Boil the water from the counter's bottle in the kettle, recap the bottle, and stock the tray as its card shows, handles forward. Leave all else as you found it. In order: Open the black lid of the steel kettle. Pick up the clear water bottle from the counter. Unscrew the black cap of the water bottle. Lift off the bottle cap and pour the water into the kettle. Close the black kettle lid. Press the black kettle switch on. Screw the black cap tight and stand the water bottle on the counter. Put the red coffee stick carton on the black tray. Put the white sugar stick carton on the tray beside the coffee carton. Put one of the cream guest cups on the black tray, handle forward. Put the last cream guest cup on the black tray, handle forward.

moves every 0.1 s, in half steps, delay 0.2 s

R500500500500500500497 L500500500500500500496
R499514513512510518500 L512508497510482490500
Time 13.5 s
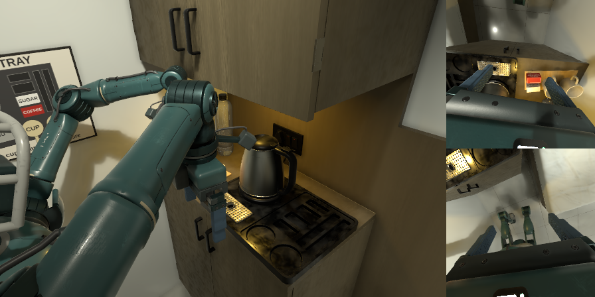C529 R487586346501600500549500413110e467549276 L463602437500600499452500588110e390562438

R497538533530526545496 L531518493525452474496e485494499
R499550545539536565500 L549522491528442461500e487492497
R500548547536540572497 L561518497525452454497e494498501
R503538542530542573500 L571510507520470449500e498508509
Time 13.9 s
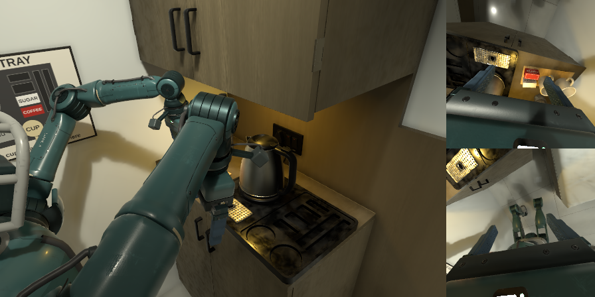C529 R486590350486598511540516410103e472553274 L466604437508599509438498578102e389561438

R506528536524546573497 L581502515517490447497
R512518528517550570500 L587492516515508448500
R515510521511554569497e522546459 L587486514518522451497
R516502517503554571500e517550457 L586478510521534453500
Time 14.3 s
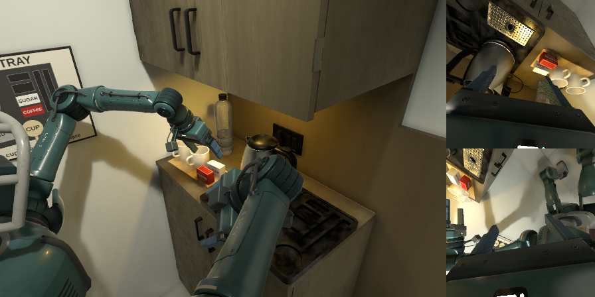C529 R487599359444569547485547413097e484567268 L484606438542585531423516562096e388562439

R517498513497550572496e516554460 L585472504525544456497
R521496510491548573500e508544461 L578470500532550458500
R522492508487548574497 L569468495539552461497
R519492504485546575500 L555472488543556464500
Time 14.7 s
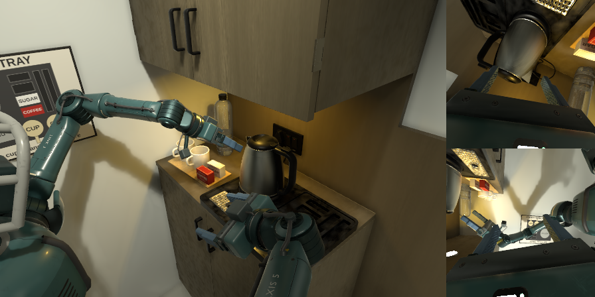C529 R491600363439539568438529427090e489579259 L500602440572564528446526580090e389567443

R519492502484540577497e496532462 L543476483548558467497e498528519
R517492503485534573500e497530468 L528482480547554471500e499520515
R515494503487528564500 L516490480542544479500e499524515
R511494504487524556496 L508498482539538481500e499510506
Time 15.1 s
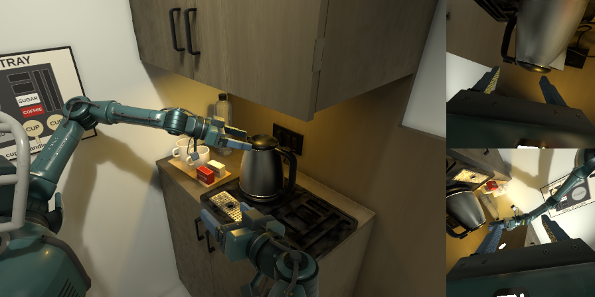C529 R495598364451513586415471456084e488585251 L514596437594532505494501600084e389573447

R509496502488520548500 L503502485532530487500e500520510
R506496501491516537500 L497502488527524490500e497548525
R505498503492512530500e497512488 L494510491521520493497e498568531
R505500503492512530500 L494510491522518495500e502570528
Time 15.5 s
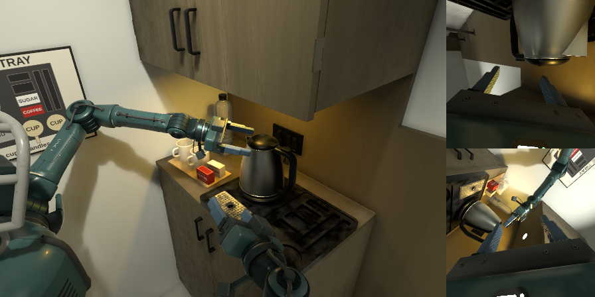C529 R498597365462504593426439473080e487588246 L515595433597523489517476596084e389577449

R506500501494512530500 L495508487522518495500e505566522
R506498501493514536497 L491512486527524494500e506572519
R509498504489520555500 L482524481537534490500e504592520
R510500506486526570496 L473534477545540488496e501592514
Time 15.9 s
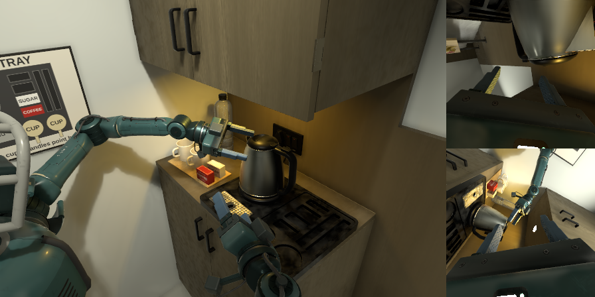C529 R499596365472501596443420484079e486589244 L514597430595522477531459586081e389591455

R510506508484528577500 L466542477549542491500e497570507
R512508508484530579497 L460548478552544495500e495542503
R512508510489534580500 L455556481553544499500
R514512509490536578496 L451562482552542503496
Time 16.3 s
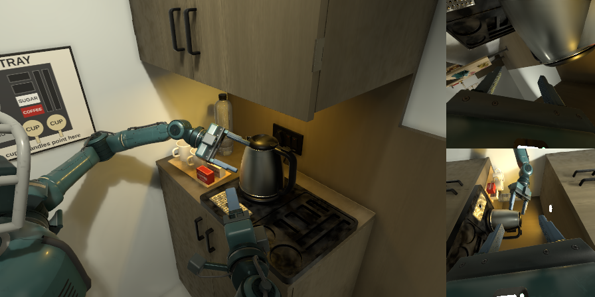C529 R501596366487501599483401498073e484588241 L509604426588526460547435560077e389609458

R518520508490538576500 L452564486548538506500
R518520508490542570496 L453560492546536506500
R522522506493546563500 L454556498547532508500
R527520502496548558497 L455552501547526510496
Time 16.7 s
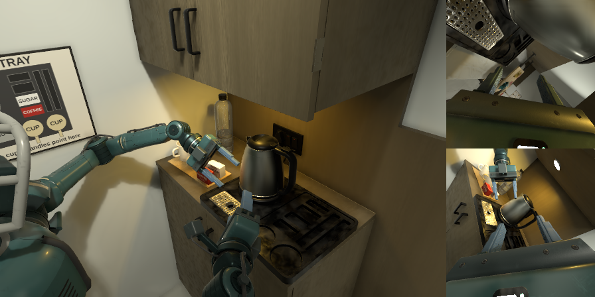C529 R504599368512509599542409503066e484589241 L498617423572546448560422515073e387613459

R529514502498550549500 L459546507545520511500e492478502
R529512502499550543497 L462540512546516513500
R531512500499550535500e518476545 L464532514545514511500
R531510500500550529497 L470524513543510509496
